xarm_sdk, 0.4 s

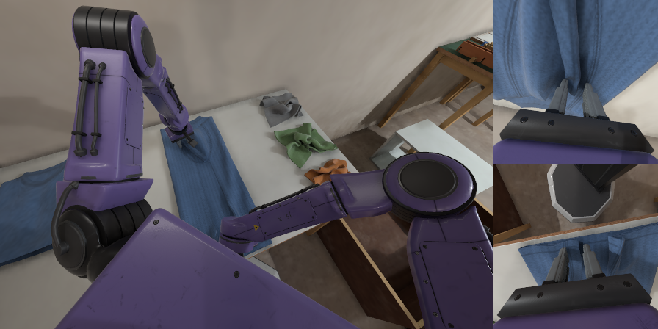R 182 96 827, 0 0 -100, -78 62 0, 30. L 440 535 831, 12 26 -96, -89 46 1, 30. Base. Head 29 57. Camera 111 34 1469, 47 26 -84, 48 -88 0
right.set_servo_cartesian([182.2, 96.0, 827.4, 180.0, -0.2, -128.7])
right.set_gripper_position(268)
left.set_servo_cartesian([439.5, 535.1, 830.6, 179.3, 16.9, -117.3])
left.set_gripper_position(275)
base.move(0.0, 0.0, 0.0)
head.move(28.6, 57.4)

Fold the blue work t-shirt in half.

right.set_servo_cartesian([179.7, 97.6, 828.3, 180.0, -0.2, -128.7])
left.set_servo_cartesian([435.6, 538.3, 832.6, 179.2, 16.9, -117.3])
